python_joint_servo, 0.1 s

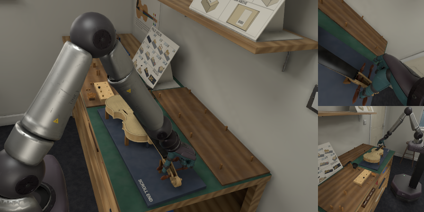R joints -22 37 -10 111 27 -1 -14, 547 115 75, -5 0 -100, 100 5 -5, 72, tips 16 -12 123, 15 106 123, 6 44 74, -10 40 66, -21 39 59. Torso joints 707. Base. Camera 158 -529 775, 35 78 -52, 93 -36 8
arm.servo_j([-0.385, 0.645, -0.180, 1.941, 0.471, -0.024, -0.250])
arm.gripper.move(0.072)
arm.move_thumb(0.016, -0.012, 0.123)
arm.move_index(0.015, 0.106, 0.123)
arm.move_middle(0.006, 0.044, 0.074)
arm.move_ring(-0.010, 0.040, 0.066)
arm.move_little(-0.021, 0.039, 0.059)
torso.move(0.707)
base.move(0.000, 0.000, 0.000)

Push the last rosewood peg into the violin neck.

arm.servo_j([-0.381, 0.648, -0.176, 1.941, 0.470, -0.027, -0.250])
arm.gripper.move(0.071)
arm.move_thumb(0.015, -0.011, 0.124)
arm.move_index(0.015, 0.104, 0.124)
arm.move_middle(0.006, 0.043, 0.075)
arm.move_ring(-0.010, 0.041, 0.066)
